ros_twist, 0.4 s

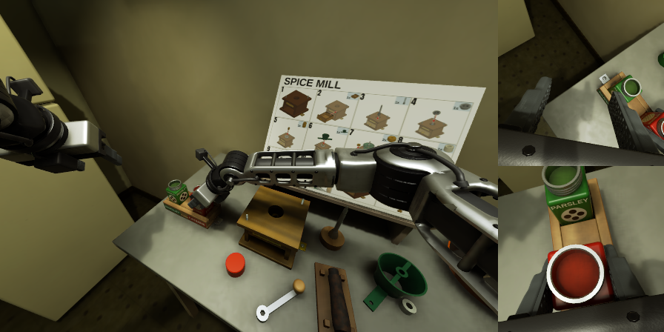R 467 191 897, 23 62 -75, 93 -36 -1, 46. L 397 362 1065, 57 23 -79, 37 -93 0, 61. Base. Camera 128 8 1269, 81 7 -58, 9 -100 0

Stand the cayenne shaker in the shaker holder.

right_twist: {linear: {x: 0.000, y: 0.000, z: -0.036}, angular: {x: 0.00, y: 0.00, z: 0.00}}
right_gripper: {position: 0.040}
left_twist: {linear: {x: 0.000, y: 0.000, z: 0.000}, angular: {x: 0.00, y: 0.00, z: 0.00}}
left_gripper: {position: 0.061}
cmd_vel: {linear: {x: 0.000, y: 0.000}, angular: {z: 0.000}}
